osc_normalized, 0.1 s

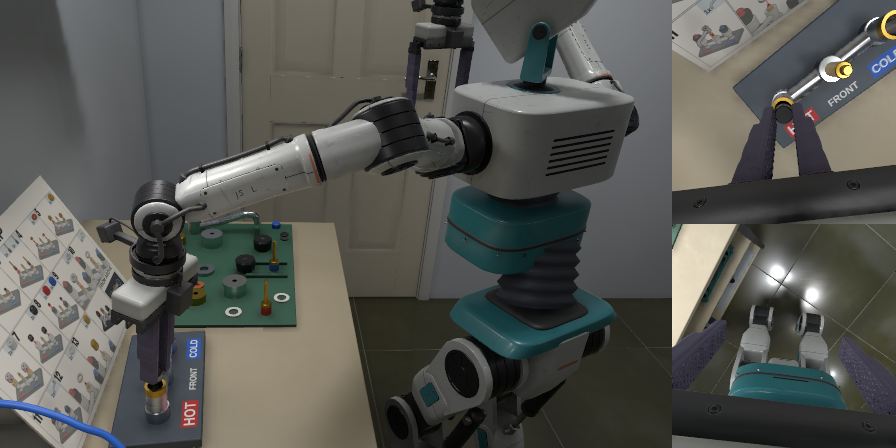R 302 40 362, 0 0 -100, 0 -100 0, 128. L -13 774 113, 9 7 -99, 64 -77 1, 19. Base. Camera -692 910 685, 76 -48 -45, -51 -86 6

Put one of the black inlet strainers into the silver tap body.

[0.000, 0.000, 0.000, 0.000, 0.000, 0.000, -1.00, 0.002, 0.002, -0.015, 0.000, 0.000, 0.000, 1.00, 0.000, 0.000, 0.000]
